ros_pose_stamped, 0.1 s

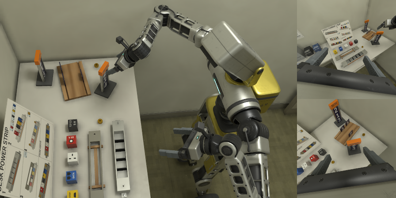R 489 -293 299, 52 -36 -77, -57 -82 0, 100. L 367 216 473, 74 -45 -50, -63 -72 -30, 110. Base. Camera 595 649 1450, -16 -53 -83, -98 21 6
right_pose: {position: {x: 0.4888, y: -0.2932, z: 0.2987}, orientation: {x: 0.898, y: -0.283, z: 0.321, w: 0.100}}
right_gripper: {position: 0.1002}
left_pose: {position: {x: 0.3667, y: 0.2160, z: 0.4726}, orientation: {x: 0.780, y: -0.374, z: 0.499, w: 0.047}}
left_gripper: {position: 0.1100}
base: {forward: 0.0000, left: 0.0000, turn_left: 0.000}

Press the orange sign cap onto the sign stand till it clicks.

finished: true
